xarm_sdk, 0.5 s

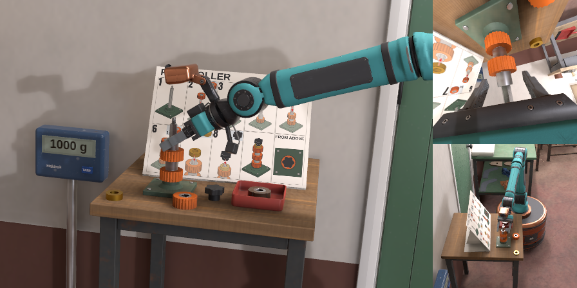R 906 183 123, 80 17 -58, -21 98 0, 73. Base. Camera -6 1515 528, 49 -83 -24, -85 -52 6
arm.set_servo_cartesian([905.6, 183.3, 122.9, -179.8, 54.4, -167.5])
arm.set_gripper_position(564)
base.move(0.0, 0.0, 0.0)

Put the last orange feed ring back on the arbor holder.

arm.set_servo_cartesian([867.3, 181.0, 147.3, -180.2, 54.4, -170.2])
base.move(0.0, -0.1, 0.0)
